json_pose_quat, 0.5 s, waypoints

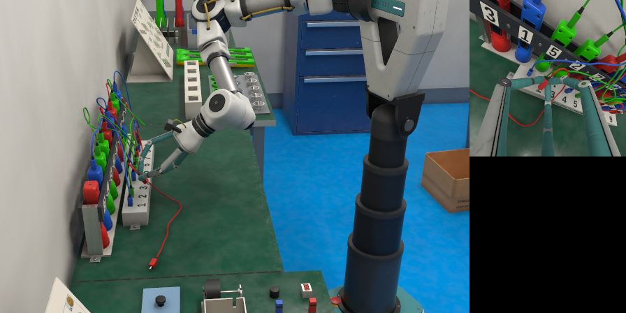R 629 -225 108, 66 -36 -66, -45 -89 4, 6, tips 0 -14 199, 5 4 198, -6 4 198. Base. Camera 1041 1111 863, -41 -79 -45, -89 46 0
{"arm": {"position": [0.629, -0.225, 0.108], "rotation": [0.113, 0.888, -0.203, 0.397], "gripper": 0.006, "thumb": [0.000, -0.014, 0.199], "index": [0.005, 0.004, 0.198], "middle": [-0.006, 0.004, 0.198]}, "base": [0.000, 0.000, 0.000]}

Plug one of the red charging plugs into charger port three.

{"arm": {"position": [0.646, -0.288, 0.092], "rotation": [0.183, 0.836, -0.125, 0.503], "thumb": [0.000, 0.006, 0.191], "index": [-0.003, -0.012, 0.192], "middle": [0.000, -0.010, 0.193]}}
